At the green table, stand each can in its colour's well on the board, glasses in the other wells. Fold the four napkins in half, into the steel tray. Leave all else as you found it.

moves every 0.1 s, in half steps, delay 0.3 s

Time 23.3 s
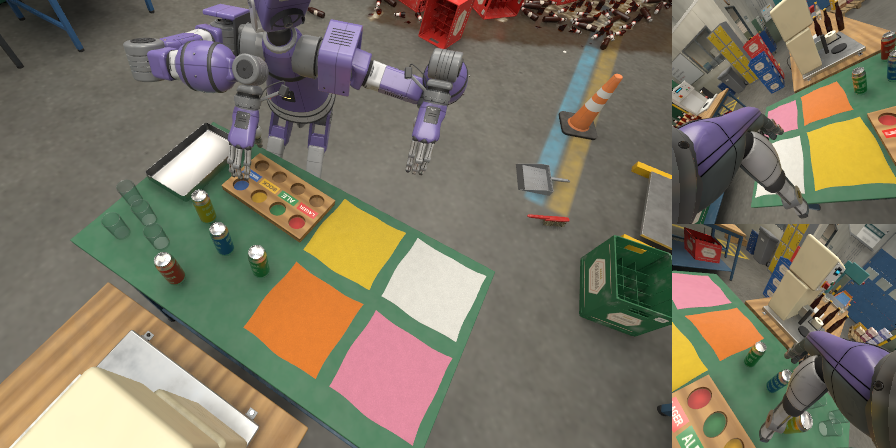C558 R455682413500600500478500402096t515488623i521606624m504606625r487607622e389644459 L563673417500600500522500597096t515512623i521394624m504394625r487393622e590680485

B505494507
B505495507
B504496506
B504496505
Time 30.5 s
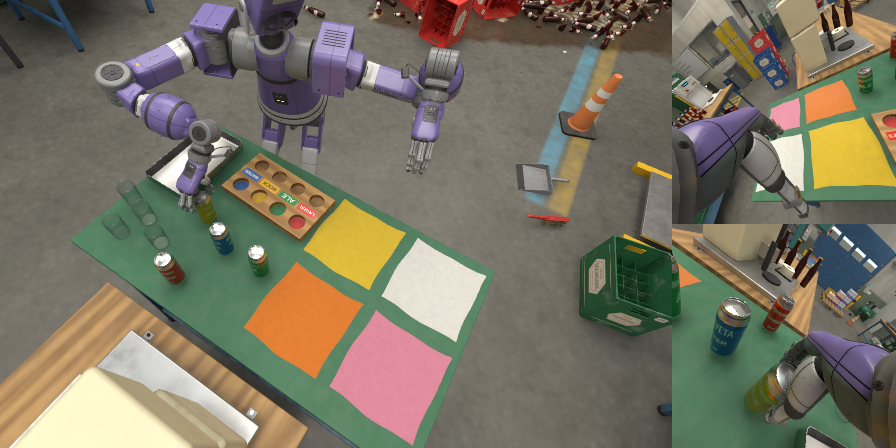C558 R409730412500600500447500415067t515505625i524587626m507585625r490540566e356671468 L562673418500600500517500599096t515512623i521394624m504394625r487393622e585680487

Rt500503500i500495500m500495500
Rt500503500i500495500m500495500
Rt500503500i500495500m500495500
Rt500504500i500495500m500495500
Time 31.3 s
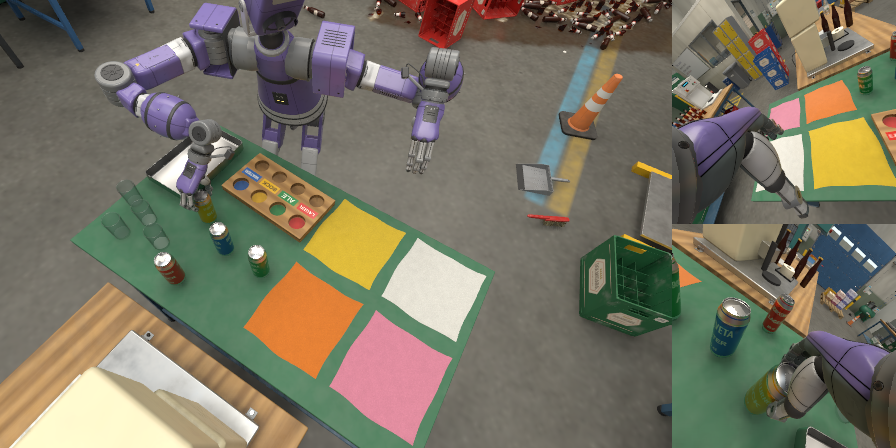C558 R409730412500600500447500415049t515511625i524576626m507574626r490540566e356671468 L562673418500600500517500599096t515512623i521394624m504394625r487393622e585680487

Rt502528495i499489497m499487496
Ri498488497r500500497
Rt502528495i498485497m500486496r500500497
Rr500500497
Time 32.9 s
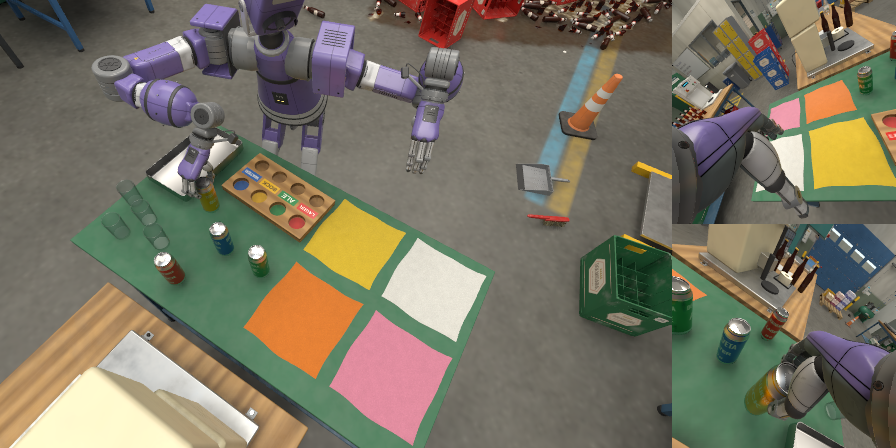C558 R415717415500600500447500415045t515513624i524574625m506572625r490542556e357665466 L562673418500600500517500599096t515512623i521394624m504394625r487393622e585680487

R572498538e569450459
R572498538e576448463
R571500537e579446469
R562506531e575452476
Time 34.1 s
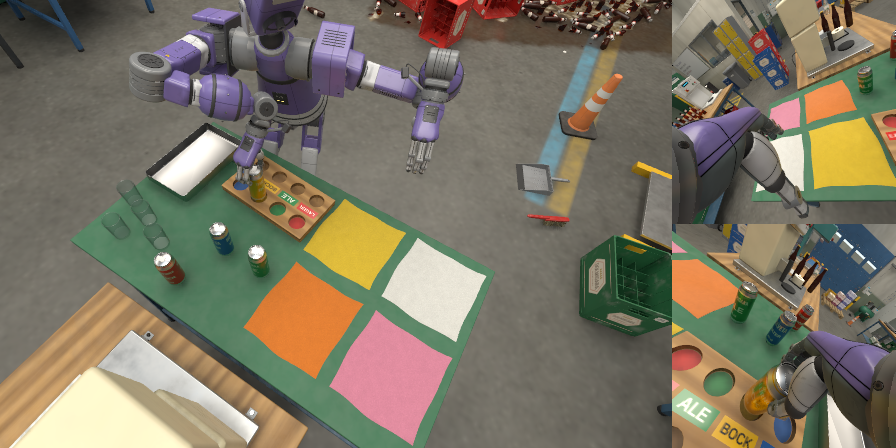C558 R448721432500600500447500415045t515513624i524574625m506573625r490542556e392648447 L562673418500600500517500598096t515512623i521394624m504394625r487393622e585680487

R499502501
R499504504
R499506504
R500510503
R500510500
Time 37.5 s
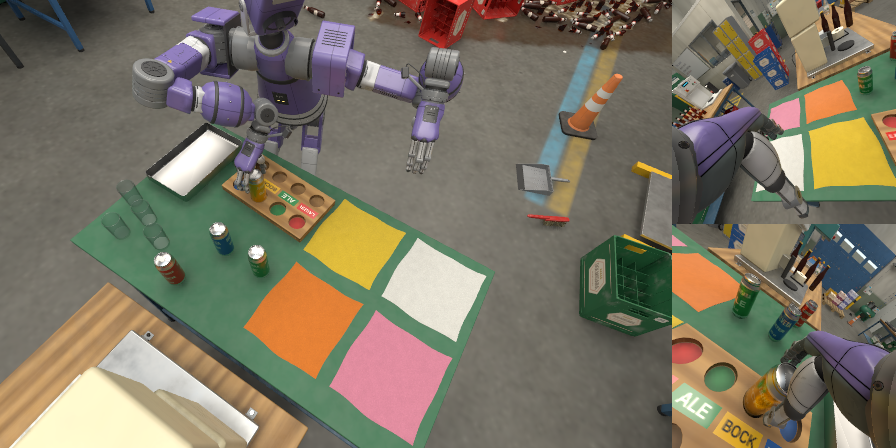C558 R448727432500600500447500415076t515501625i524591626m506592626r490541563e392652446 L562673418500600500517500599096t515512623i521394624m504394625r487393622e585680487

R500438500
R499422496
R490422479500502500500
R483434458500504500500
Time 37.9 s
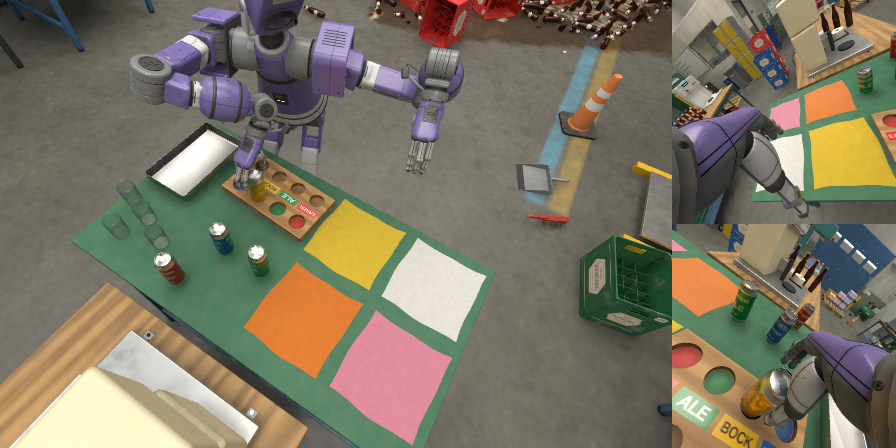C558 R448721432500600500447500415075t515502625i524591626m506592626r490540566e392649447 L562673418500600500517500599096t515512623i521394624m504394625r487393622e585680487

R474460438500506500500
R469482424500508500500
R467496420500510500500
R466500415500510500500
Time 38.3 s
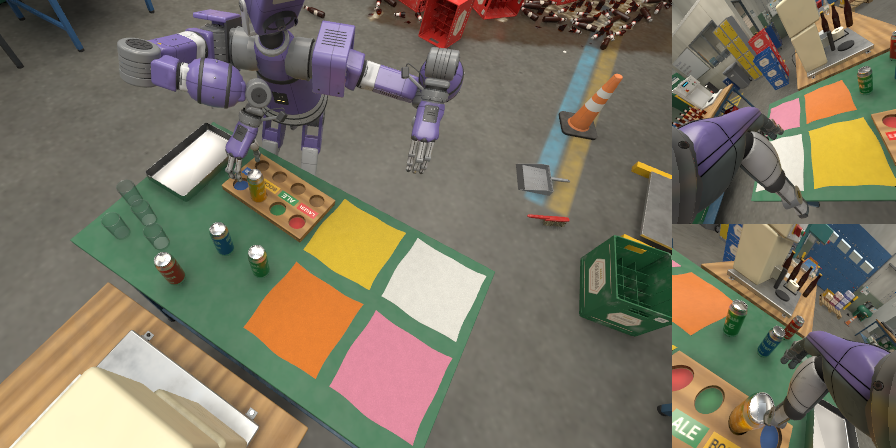C558 R445706426500600500445500416075t515502625i524591626m506592626r490540566e387641451 L562673418500600500517500599096t515512623i521394624m504394625r487393622e585680487

R466500418500508500500
R466502418499508501500
R466502418499510501500e506508494
R469506421497510500500e511510491
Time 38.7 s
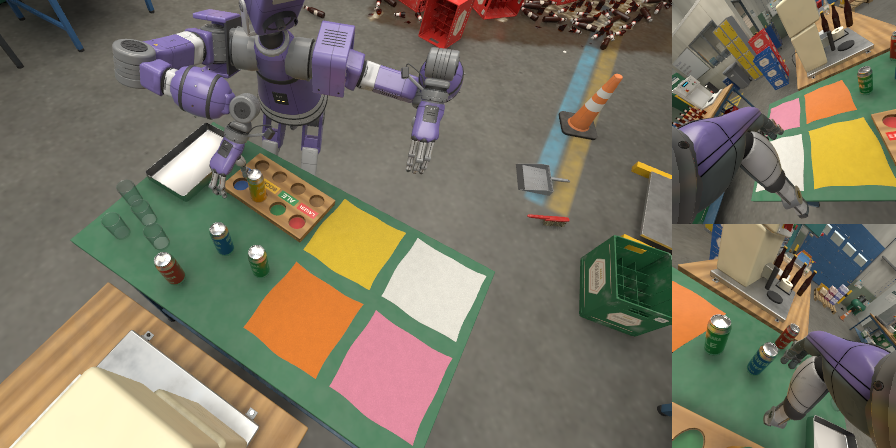C558 R438705408500600501439501420075t515502625i524591626m506592626r490540566e383643452 L562673418500600500517500599096t515512623i521394624m504394625r487393622e585680487

R471522427497508500500e511520489
R474544435500506500500e513530484
R484562459
R493580482
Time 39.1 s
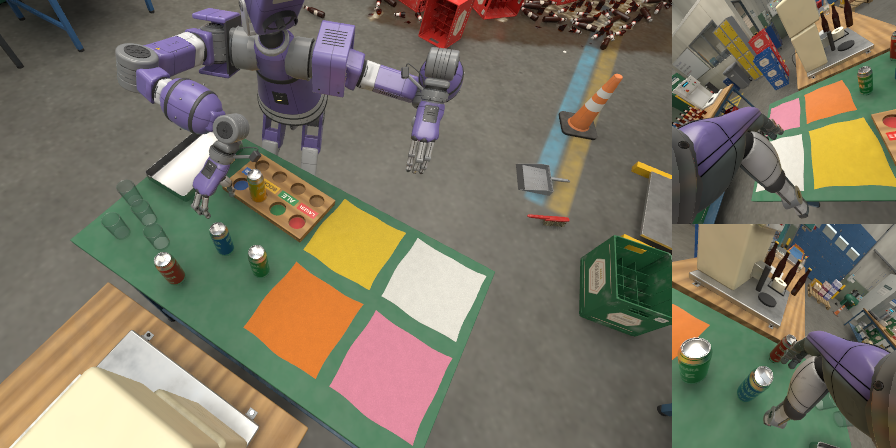C558 R430706390500600500434500425075t515502625i524591626m506592626r490540566e384645451 L562673418500600500517500598096t515512623i521394624m504394625r487393622e585680487

R500574494497500500500
R501566501
R501550501
R501536501
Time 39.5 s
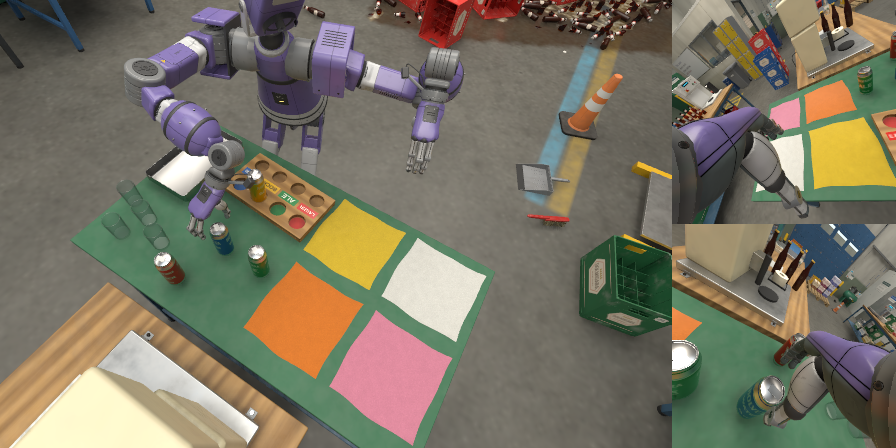C558 R427720383500600501433501426075t515502625i524591626m506592626r490540566e386653448 L562673418500600500517500599096t515512623i521394624m504394625r487393622e585680487

R500518500
hold
R500500500
hold
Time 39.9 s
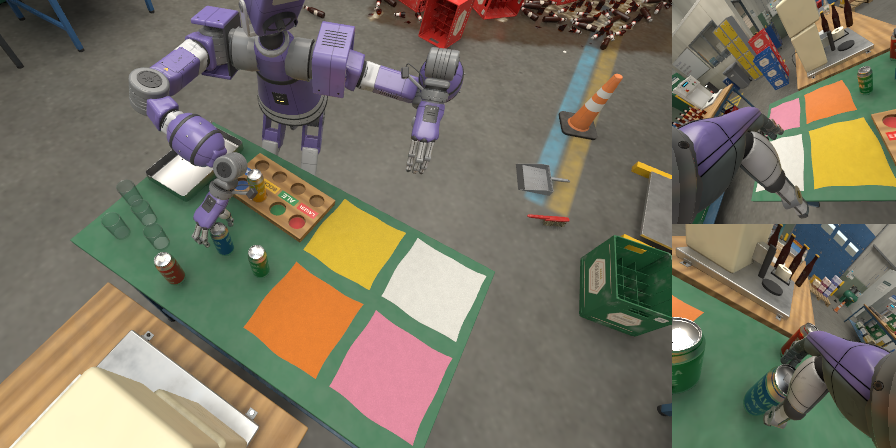C558 R428730383500600500433500426075t515502625i524591626m506592626r490540566e387659446 L562673418500600500517500599096t515512623i521394624m504394625r487393622e585680487

Rt500502500i500498500m500497500
Rt500504500i500496500m500495500
hold
Rt499504500i500496500m500495500
Rt499504500i500496500m500495500
Rt500504500i500496500m500495500
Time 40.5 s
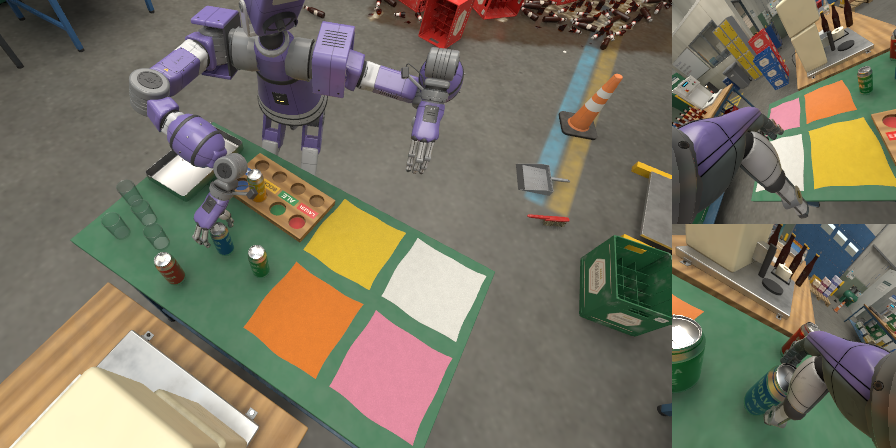C558 R427730383500600500433500426071t516504625i524590626m506589626r490540566e387659446 L562673418500600500517500599096t515512623i521394624m504394625r487393622e585680487

Rt500504500i500496500m500495500
Rt500504500i500496500m500495500
Rt500504500i500495500m500495500
Rt500504500i500495500m500494500
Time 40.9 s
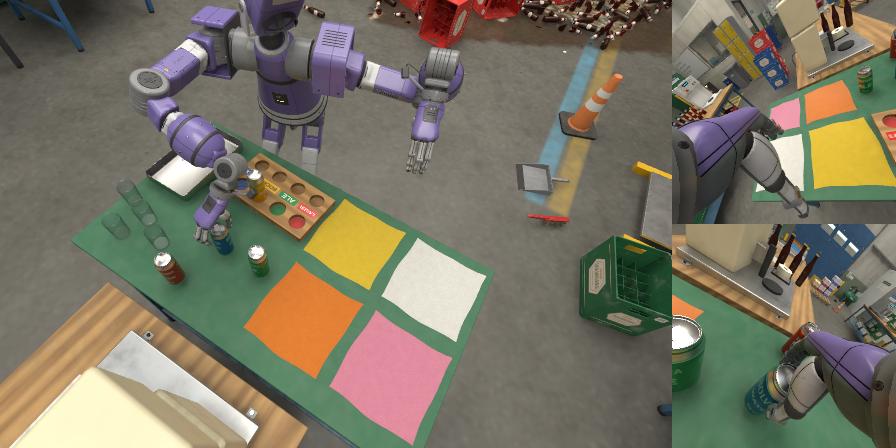C558 R427730383500600500433500426061t515508625i524585626m506583626r490540566e387659446 L562673418500600500517500599096t515512623i521394624m504394625r487393622e585680487

Rt500499500i500495500m500494500
Ri500495500m500494500
Ri500494500m500499500
Ri500494500
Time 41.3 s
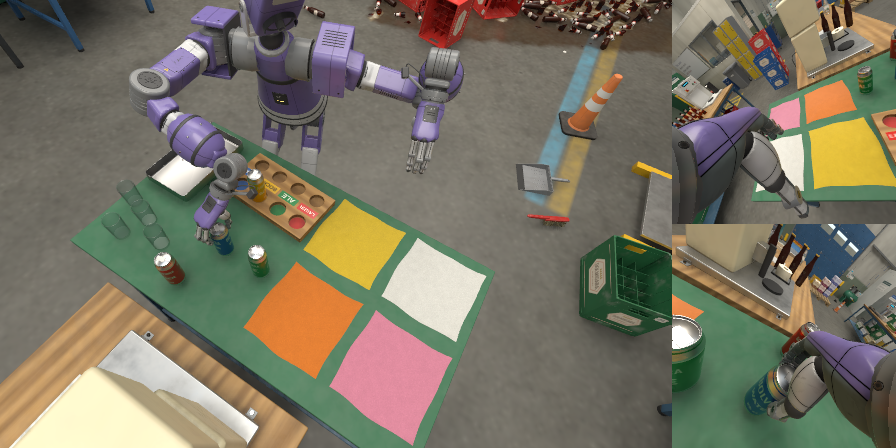C558 R428730383500600500433500426051t515512625i524579626m506577626r490540566e387659446 L562673418500600500517500599096t515512623i521394624m504394625r487393622e585680487

Rt500502500i500499500m500498499
Rt501512499i499496499m500493498r500500499
Rt502523497i499491498m500489497r500500497
Rt502528495i498487497m500487496
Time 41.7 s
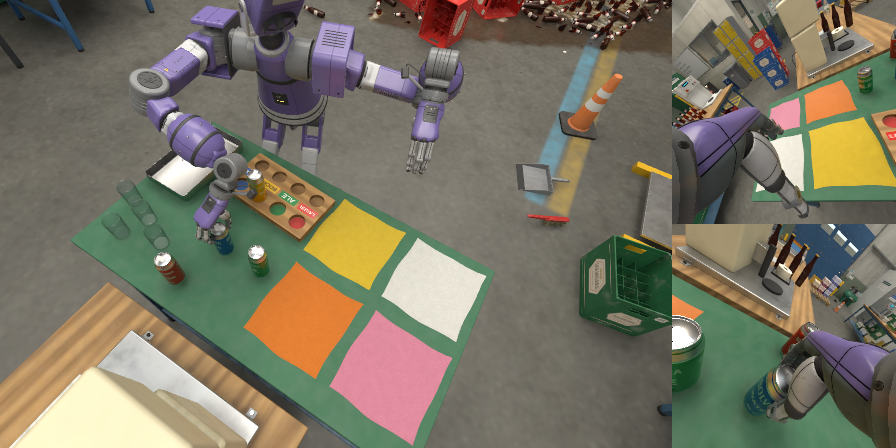C558 R427730383500600500433500426050t515509625i524574626m506574626r490540566e387659446 L562673418500600500517500599096t515512623i521394624m504394625r487393622e585680487

Rr500500497
Rt502528495i498485497m500486496r500500497
hold
Rr500500497
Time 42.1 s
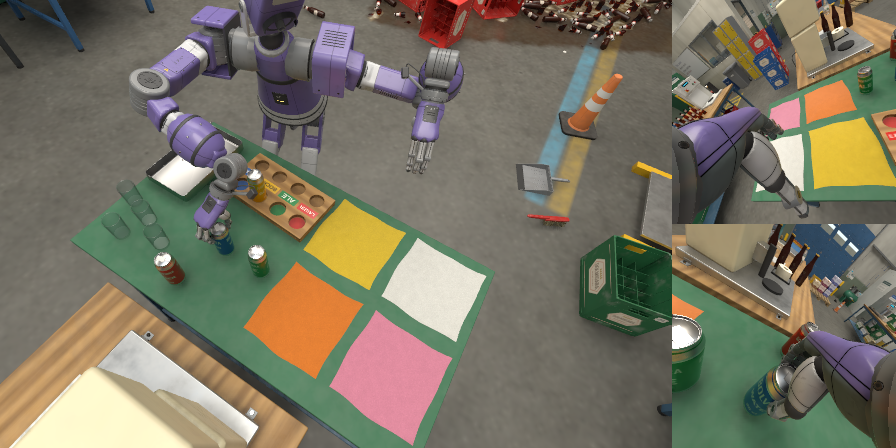C558 R427730383500600500433500426046t515512624i524574626m506572625r490540564e387659446 L562673418500600500517500599096t515512623i521394624m504394625r487393622e585680487

hold
Rr500501497
hold
hold
R500482500t501529495r500501498
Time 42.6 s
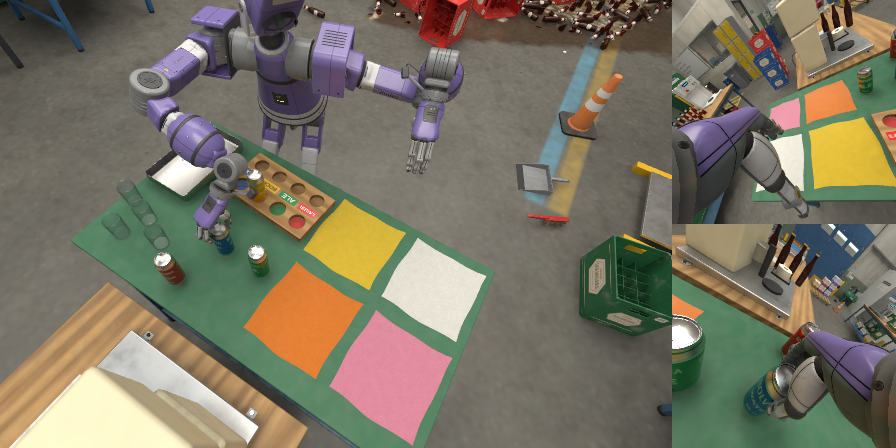C558 R427730383500600500433500426045t515512624i524573626m506571625r490540560e387659446 L562673418500600500517500599096t515512623i521394624m504394625r487393622e585680487

R499462501
R496438510500502500500
R494428525500504500500
R489450548500510500500
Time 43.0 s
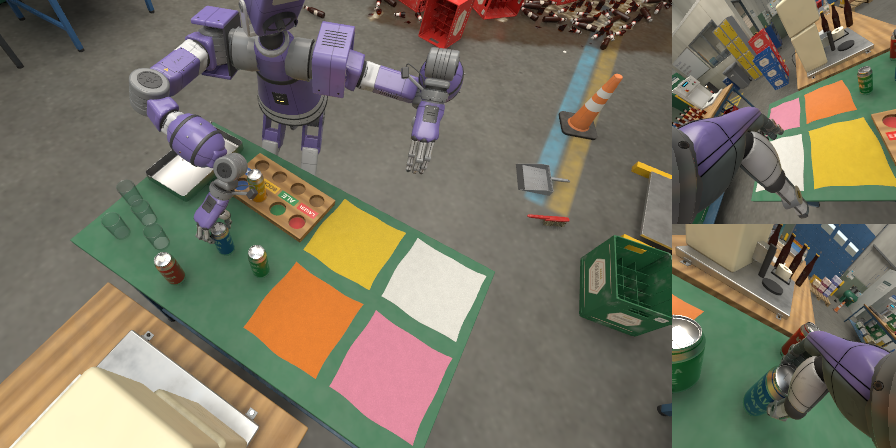C558 R427729383500600500433500426045t515512624i524573626m506571625r490541557e387659446 L562673418500600500517500599096t515512623i521394624m504394625r487393622e585680487

R480476571500516500500
R478492582500518500500
R479496584501518499500
R482498586503520500500
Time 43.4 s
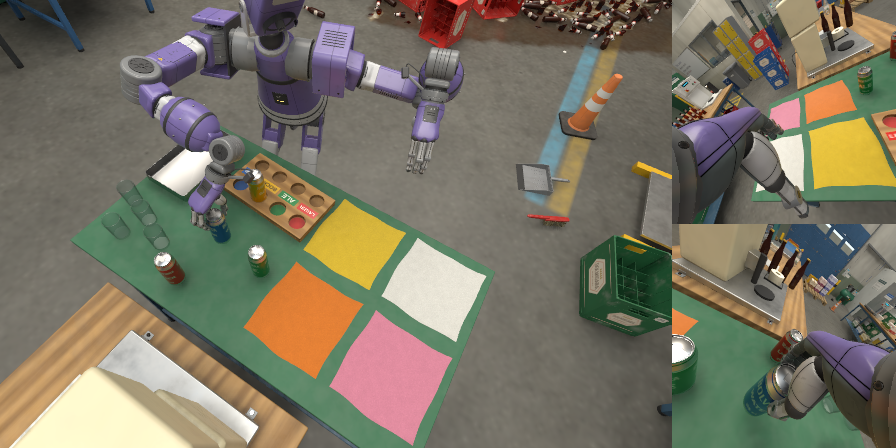C558 R426717389500600500430500429045t515512625i524573626m506571626r490542556e383651449 L562673418500600500517500598096t515512623i521394624m504394625r487393622e585680487

R486500585501520501500
R496500586501518501500e493474513
R506498585501518499500e509462508
R516498586501518499500e527452504
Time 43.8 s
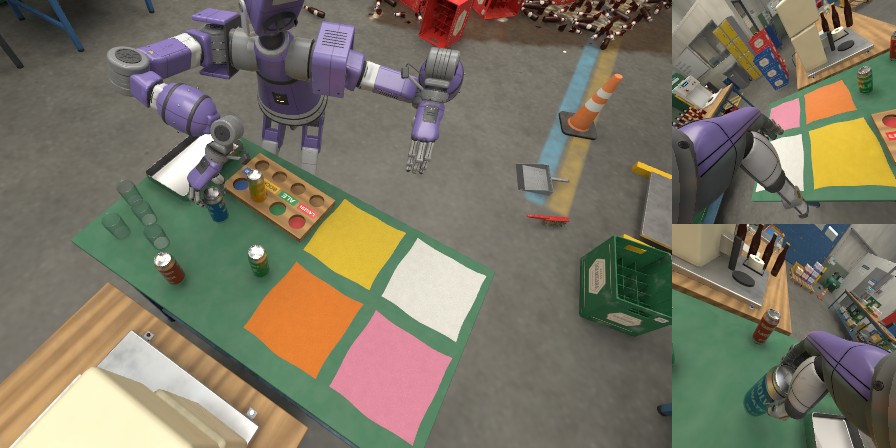C558 R422715406500600500421500439045t515512625i524573626m506571626r490542556e376649454 L562673418500600500517500598096t515512623i521394624m504394625r487393622e585680487

R524502583503516500500e534460497
R533500580501516501500e551458491
R536502578501516501500e555468487
R531510568503514500500e548484486
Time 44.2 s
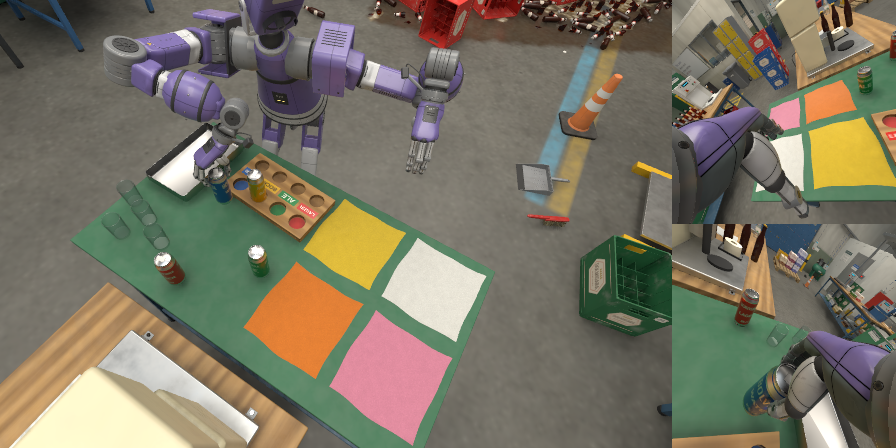C558 R422716425501600499413500450045t515512625i524573626m506571626r490542556e376642456 L562673418500600500517500598096t515512623i521394624m504394625r487393622e585680487

R524518552503510500500e537502483
R514524528
R506526511
R503516503
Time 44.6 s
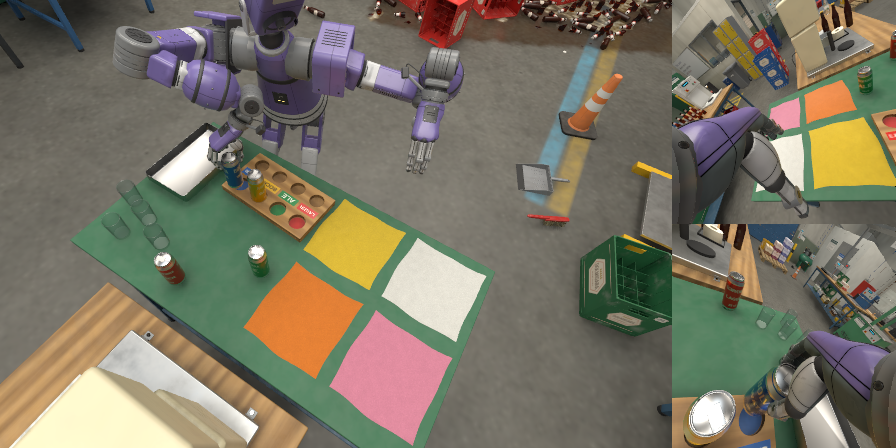C558 R429716441500600500408500460045t515512625i524573626m506571626r490542556e387636453 L562673418500600500517500599096t515512623i521394624m504394625r487393622e585680487

hold
hold
Rt503528494m499486495r500501500
hold
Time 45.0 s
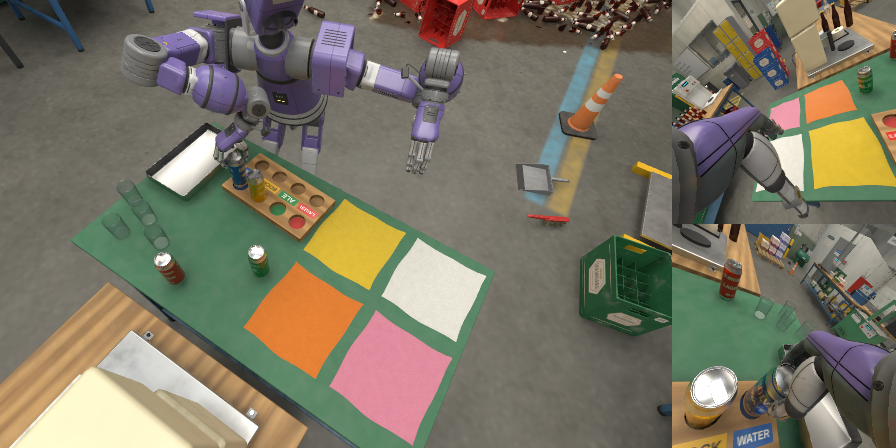C558 R431721445500600500408500462045t515512625i524573626m506571626r490542556e390639451 L562673418500600500517500598096t515512623i521394624m504394625r487393622e585680487

R496502501
R493506501
R496508501
R499508501
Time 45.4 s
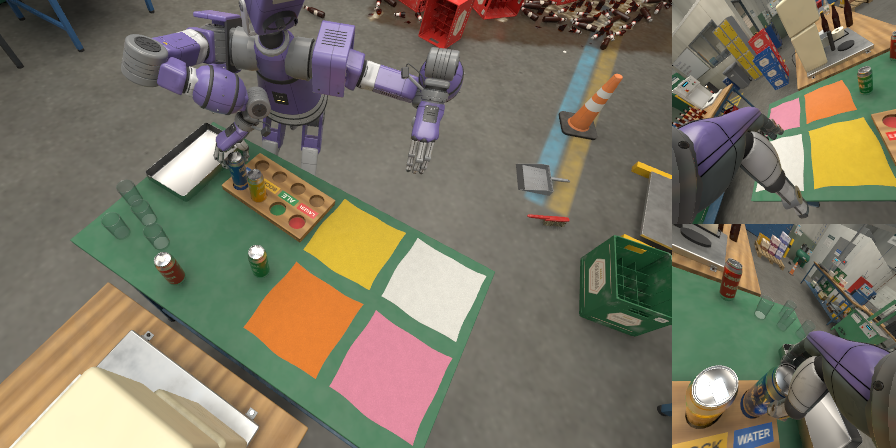C558 R431721445500600501408500461045t515512624i524573626m506571625r490543556e391639451 L562673418500600500517500599096t515512623i521394624m504394625r487393622e585680487

R500510500
R500510500
R500510500
R500510500
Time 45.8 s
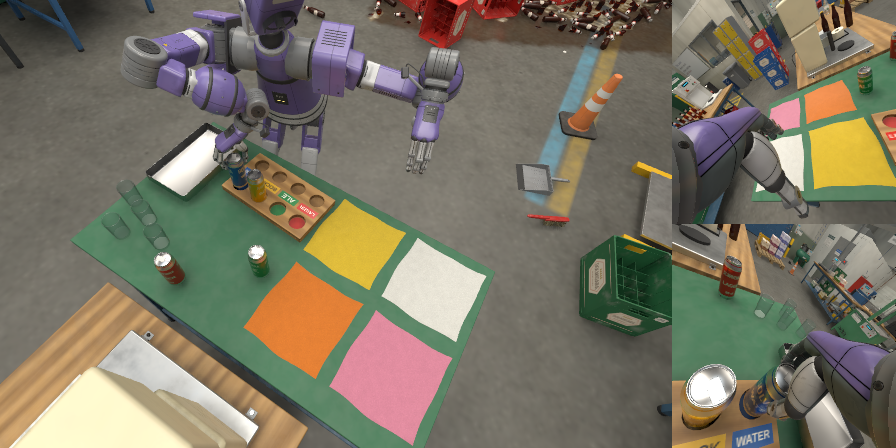C558 R430723445500600501408500461045t516512624i524573626m505571625r490543556e390640450 L562673418500600500517500599096t515512623i521394624m504394625r487393622e585680487

R500508500t501528495
R500508500
R500506500
R500506500
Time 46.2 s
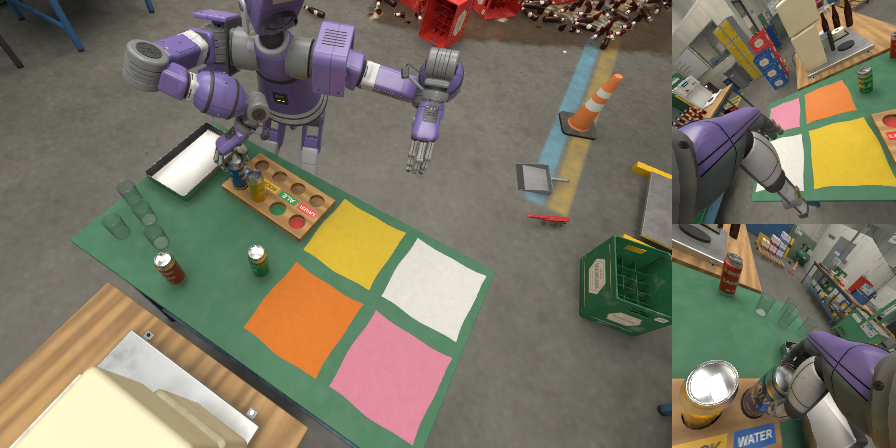C558 R430726445500600500408500461045t516512624i524573626m505571625r490543556e390642449 L562673418500600500517500599096t515512623i521394624m504394625r487393622e585680487

R500506500
R500498500
hold
hold
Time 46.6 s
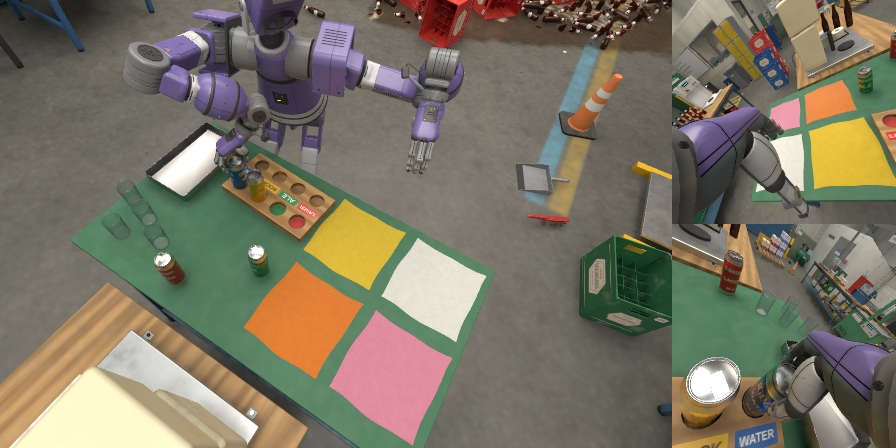C558 R430727445500600500408500461045t515512624i524573626m505571625r490543556e391643449 L562673418500600500517500599096t515512623i521394624m504394625r487393622e585680487

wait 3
R500500500t501523497i499489498m500489497
Rt500509499i500496499m500496499
Rt500499500i500501500m500501500
Rt500499500m500501500
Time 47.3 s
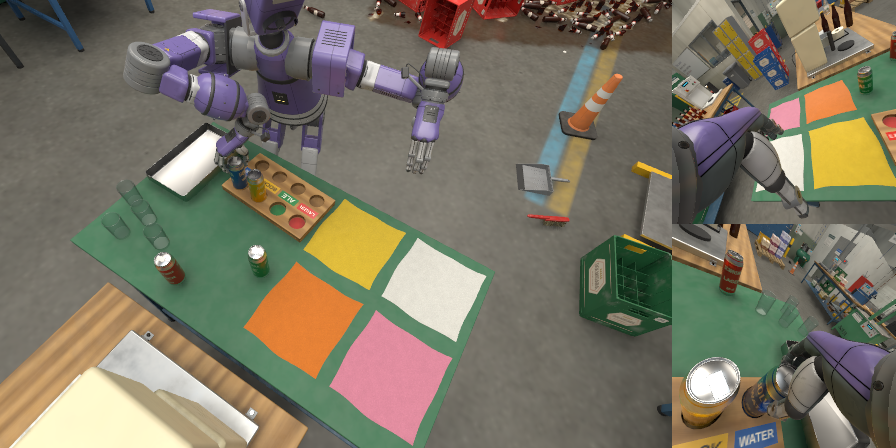C558 R430727445500600501408500461045t515512624i524573626m505571625r490543556e391643449 L562673418500600500517500599096t515512623i521394624m504394625r487393622e585680487

Rt500499500i500502500m500502500
Rt500499500i500503500m500502500
Rt500496500i500506500m500506500r500500501
Rt501492500i500512500m500513500r500498505
Rt501489500i500515500m501517500r500497506
Rt500494500r500498507
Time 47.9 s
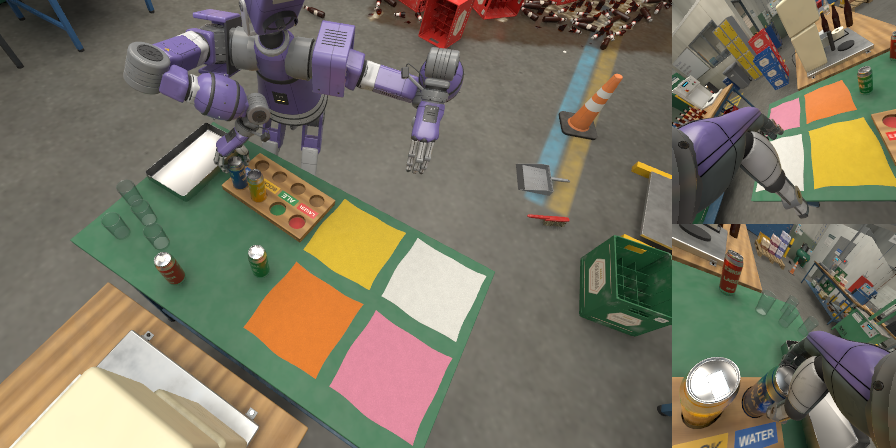C558 R430727445500600501408500461051t515509624i524575626m505574626r490543556e391643449 L562673418500600500517500599096t515512623i521394624m504394625r487393622e585680487

Rt500499500r500499505
Rt500503500
R500498500r500500502
R500484500
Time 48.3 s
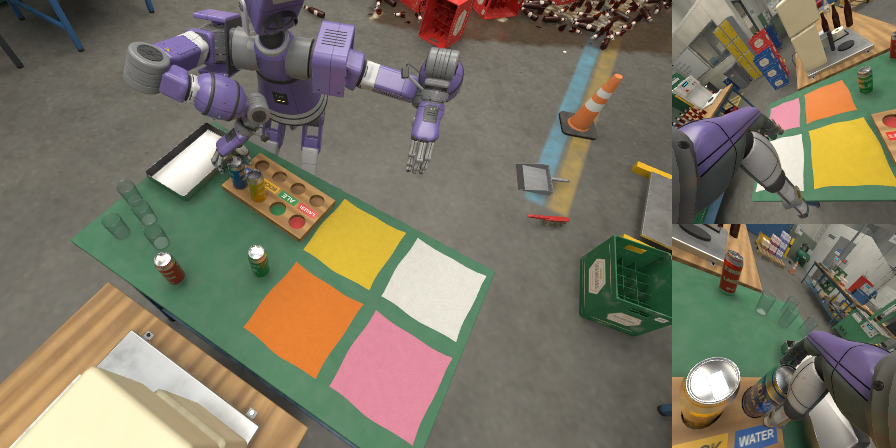C558 R430727445500600501408500461076t515499624i524590626m506590626r490540562e391643449 L562673418500600500517500599096t515512623i521394624m504394625r487393622e585680487

R500464500
R500440500
R501422496
R508420477500496500500
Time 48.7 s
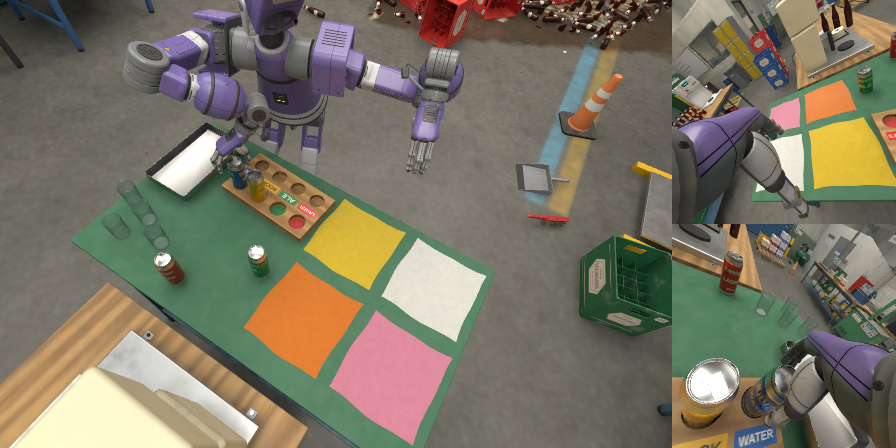C558 R430725445500600500408500461075t515502624i524592626m506592626r490540566e390642449 L562673418500600500517500599096t515512623i521394624m504394625r487393622e585680487

R515434456500488500500
R522458435500480500500e503482508
R527482422500474500500e508498497
R528496415500470500500e511508491
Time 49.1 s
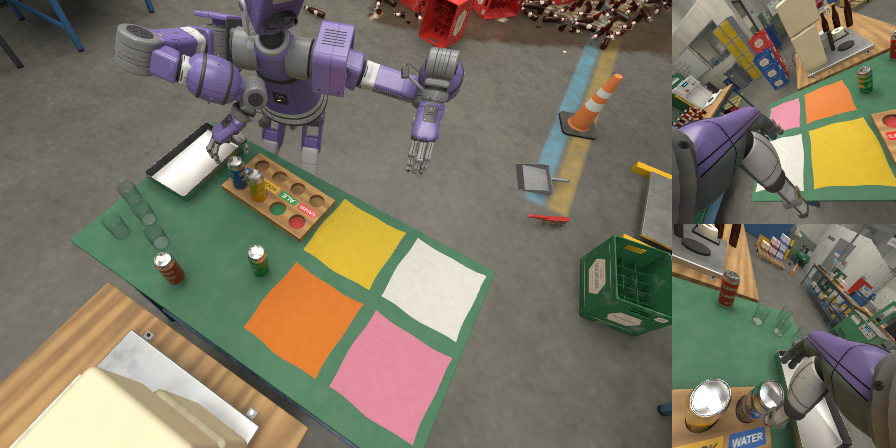C558 R431710443500600500408500460075t515502624i524592626m506592626r490540566e387633454 L562673418500600500517500598096t515512623i521394624m504394625r487393622e585680487

R531502412499468499500
R531502412497468500500
R529502414497468500500
R531502412499468499500
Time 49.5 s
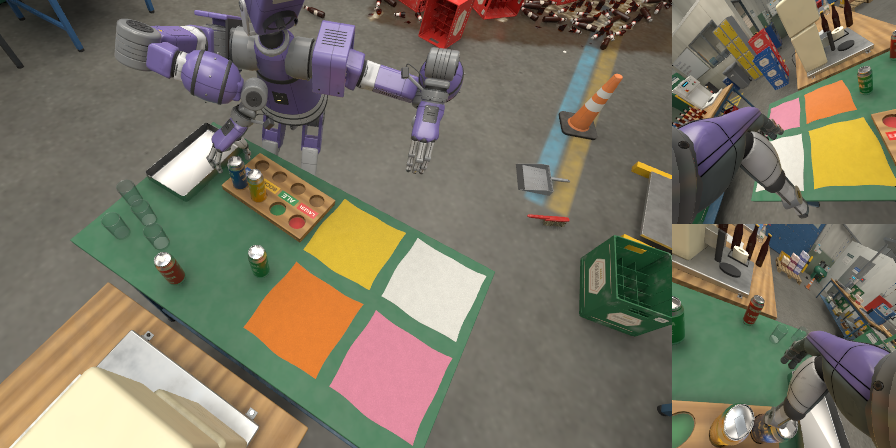C558 R436704427500600501417500445075t515502624i524592626m506592626r490540566e388632455 L562673418500600500517500598096t515512623i521394624m504394625r487393622e585680487

R529502414499468499500
R529502414499468499500
R531504412499468499500
R531504412497468500500
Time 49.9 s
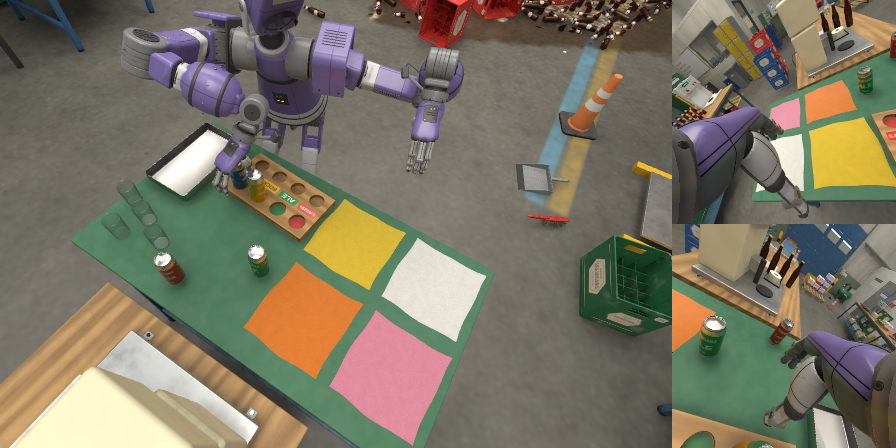C558 R443704409500600501432501427075t515502624i524592626m506592626r490540566e392636452 L562673418500600500517500599096t515512623i521394624m504394625r487393622e585680487

R531504415497468500500
R531504415499468499500
R531506412499468499500
R528522421499472499500
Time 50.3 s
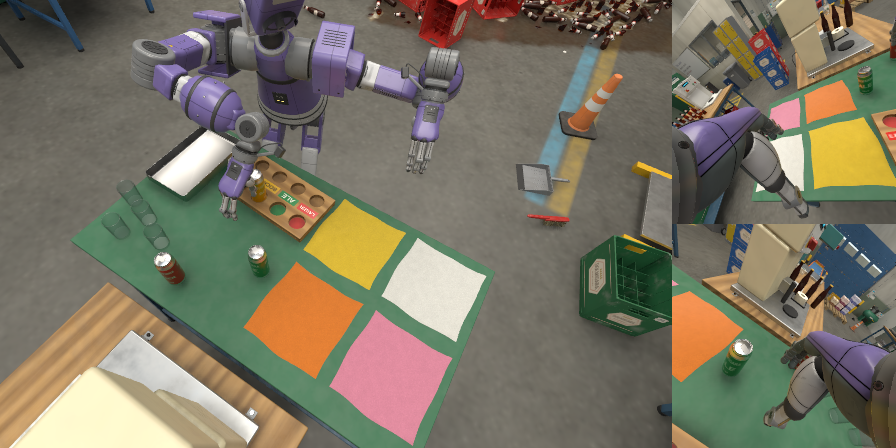C558 R449704390500600501451501413075t515502624i524592626m506592626r490540566e396641448 L562673418500600500517500599096t515512623i521394624m504394625r487393622e585680487

R525540429499476499500
R518564453497486500500
R510582476496494499500
R506582491
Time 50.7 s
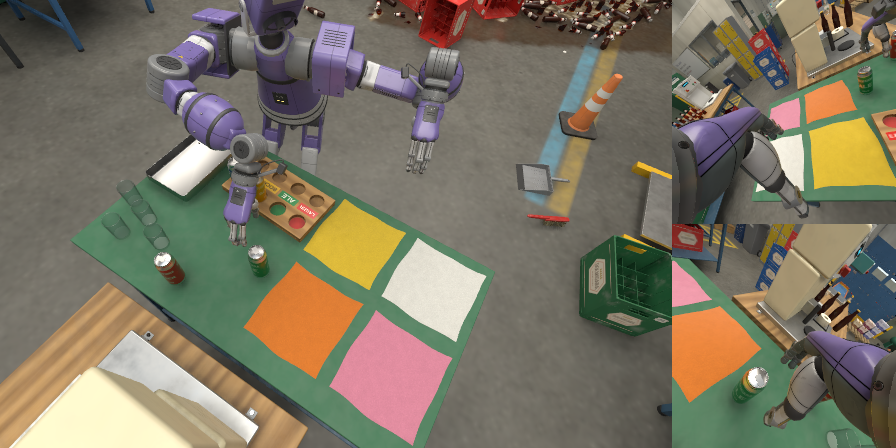C558 R455706372500600501472501404075t515502624i524592626m506592626r490540566e404648444 L562673418500600500517500599096t515512623i521394624m504394625r487393622e585680487

R501570499
R501552501
R500536500
R500520500
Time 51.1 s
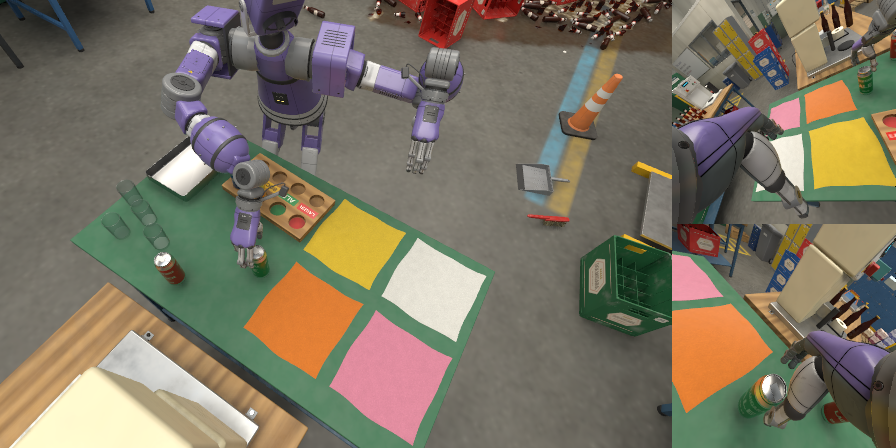C558 R457721365500600500479500402075t515502624i524592626m506592626r490540566e409659442 L562673418500600500517500599096t515512623i521394624m504394625r487393622e585680487

R500508500
hold
hold
Rt500502500i500499500m500498500
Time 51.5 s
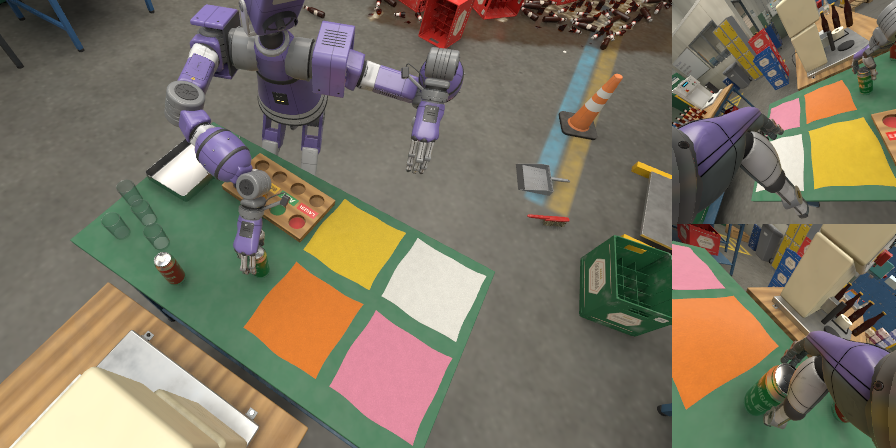C558 R458730365501600500479500402075t515502624i524592626m506592626r490540566e410663441 L562673418500600500517500599096t515512623i521394624m504394625r487393622e585680487

Rt500505500i500497500m500495500
hold
Rt500505500i500497500m500495500
Rt500504500i500496500m500495500
Rt500504500m500495500
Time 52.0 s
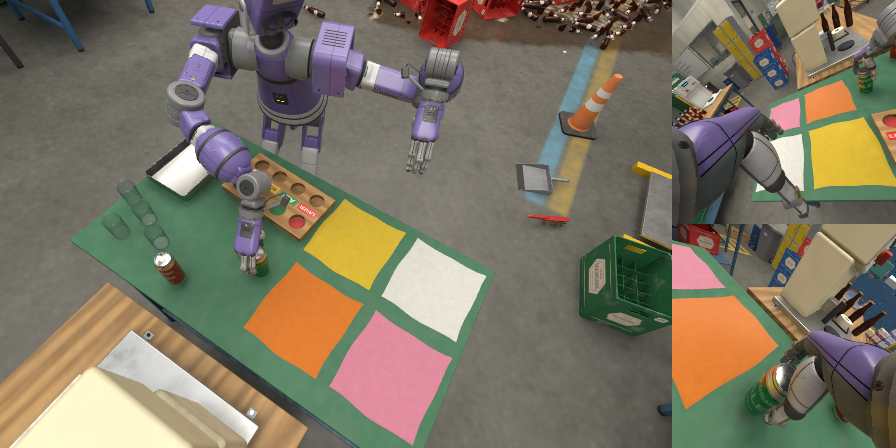C558 R458730365501600500479500402070t515505624i524590626m506589626r490540566e410663441 L562673418500600500517500599096t515512623i521394624m504394625r487393622e585680487

Rt500504500i500496500m500495500
Rt500504500i500496500m500495500
Rt500504500i500496500m500495500
Rt500499500i500496500m500494500
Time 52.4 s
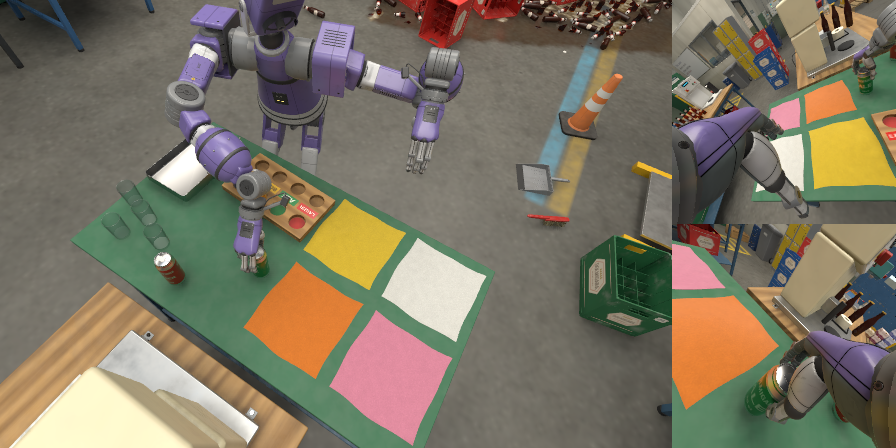C558 R458730365501600500479500402060t515509624i524586626m506583626r490540566e410663441 L562673418500600500517500599096t515512623i521394624m504394625r487393622e585680487

Ri500495500m500494500
Ri500495500m500494500
Ri500495500m500499500
Ri500494500
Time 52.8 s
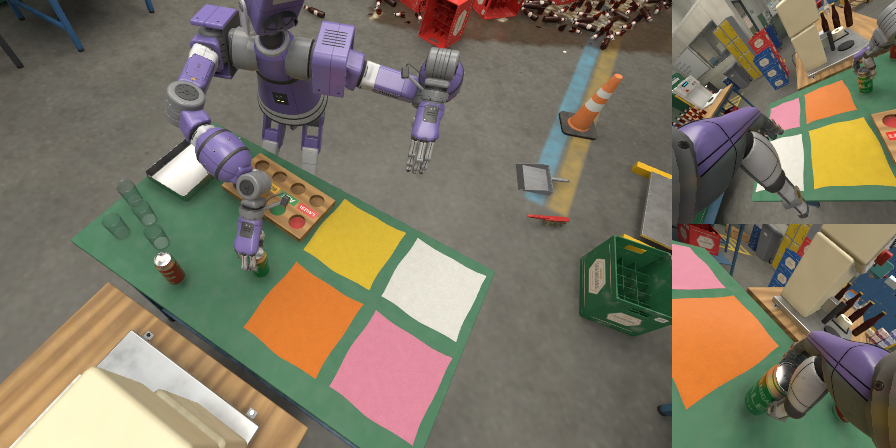C558 R458730365501600500479500402053t515511624i524581626m506576626r490540566e410663441 L562673418500600500517500599096t515512623i521394624m504394625r487393622e585680487

Ri500494500
Rt500501500i500499500m500499500
Rt500511499i499496499m500494498r500500499
Rt501521498i499491498m500490497r500500497
